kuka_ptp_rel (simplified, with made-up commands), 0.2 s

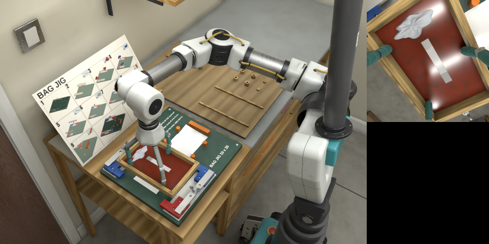R joints 110 -1 -87 78 -82 94 54, 494 194 77, 0 0 -100, -90 -43 0, 138, tips 0 -78 200, 62 36 200, -65 40 200. Torso joints 195. Base. Camera 56 705 1004, 36 -57 -73, -85 -53 -1

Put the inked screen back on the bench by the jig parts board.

PTP_REL {A1 0.43, A2 0.73, A3 0.36, A4 0.63, A5 0.38, A6 0.44, A7 -0.01}
GRIP(162.4)
SET_index({index_x 1.0, index_y 1.0, index_z -0.9})
